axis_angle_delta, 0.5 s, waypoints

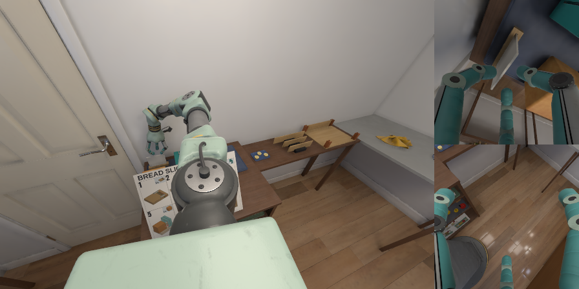R 434 -61 409, 48 56 -67, 54 -80 -28, 142, tips 0 -82 147, 71 41 147, -71 41 147. L -196 752 141, -18 0 -98, 92 -36 -16, 33, tips 0 24 147, 21 -12 146, -22 -12 146. Base. Head 80 40. Camera 39 86 709, 13 75 -65, 98 -17 0

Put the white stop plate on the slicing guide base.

right position: -0.1 0.0 0.0; rotation: 0.45 -0.89 0.11 0.1
left position: -1.4 -0.2 -1.6; rotation: -0.17 0.07 0.98 0.5; gripper: 3.4; thumb: 0.0 0.0 0.0; index: 0.0 0.0 0.0; middle: -0.1 0.0 0.0
base: 0.0 0.0 0.0
